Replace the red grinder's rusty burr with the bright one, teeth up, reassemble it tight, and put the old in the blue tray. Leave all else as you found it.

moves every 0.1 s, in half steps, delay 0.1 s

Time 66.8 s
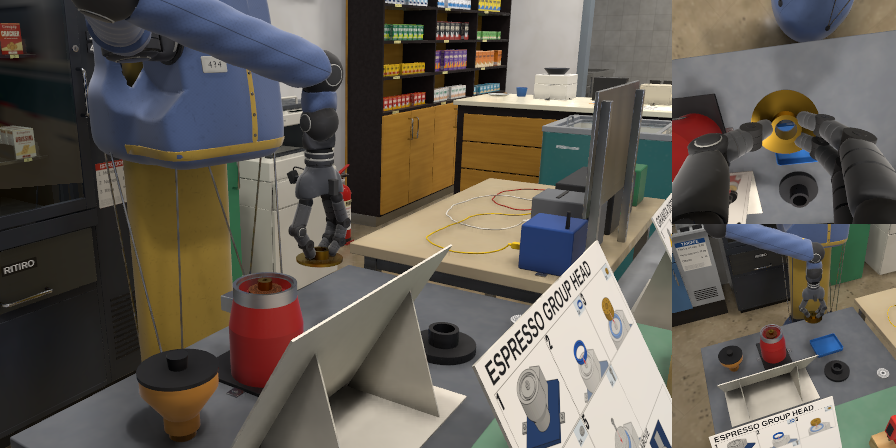C516 R493606582499600500570501571028t500474676i515526678m485525677e416478523

R535550601e592544527
R535550601501500498500e589548530
R535550601
R532554596
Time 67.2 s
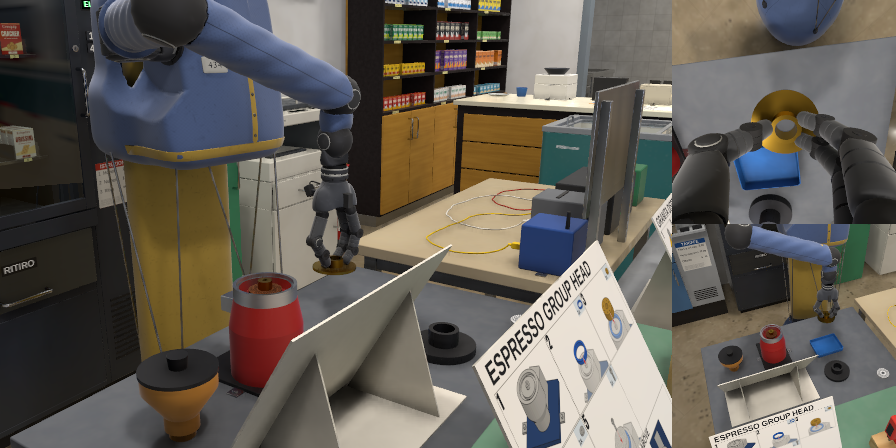C516 R500617600499600500570501571028t500474676i515526678m485525677e433485528

R527556578e568552533
R518558555e548548528
R509548529
R501534511
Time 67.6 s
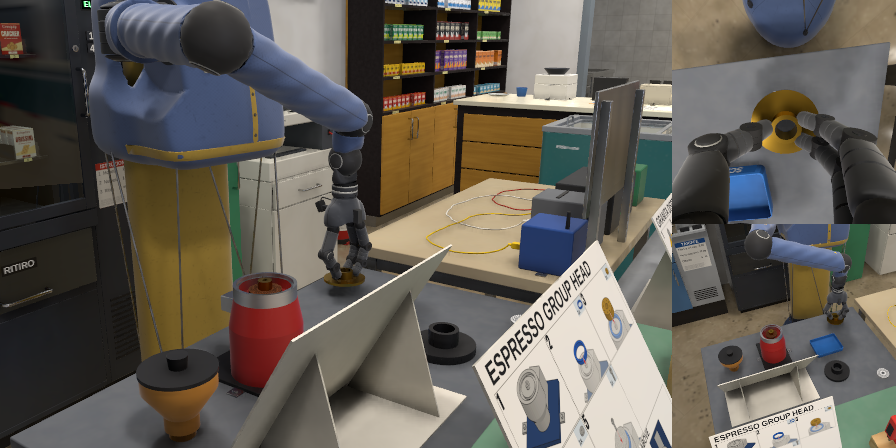C516 R506632615499600500570501571028t500475676i515526678m485525677e450499537

R499520502
R499514502
R499506502
hold
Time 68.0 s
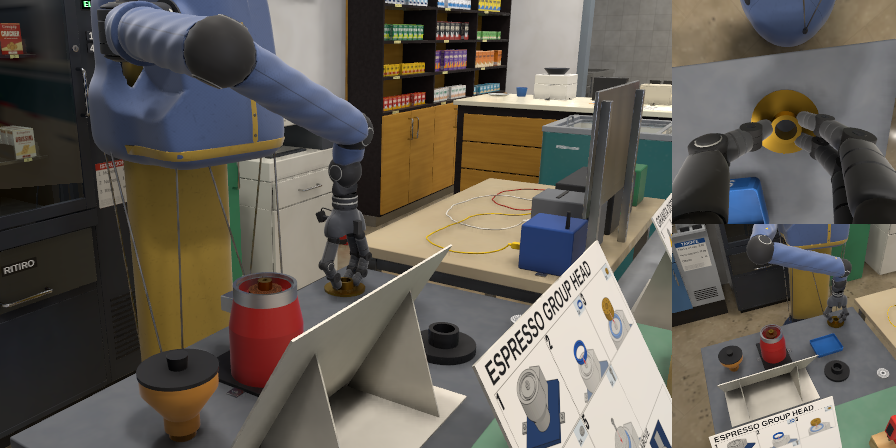C516 R506636616500600500570500571028t500474676i515526678m485525677e450502537

R499500502
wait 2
Rt500522491i500482494m500482494
R501498502t500499500i500499500m500499500
R499496502t500499500i500501500m500501500
R499496502t500498500i500503500m500503500
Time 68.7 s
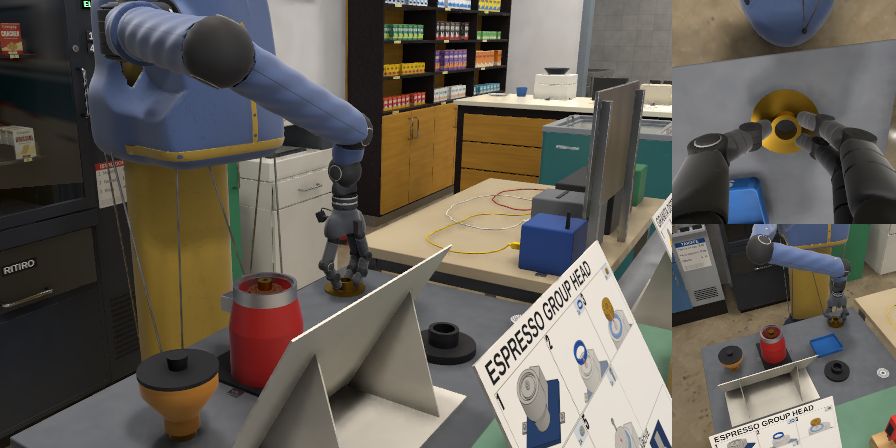C516 R506636616500600500570500571030t500473676i515526678m485526678e450502537

R499496502t500498500i500503500m500503500
Rt500494500i500507500m500507500
R499494502t500493500
Rt500495500i500504500
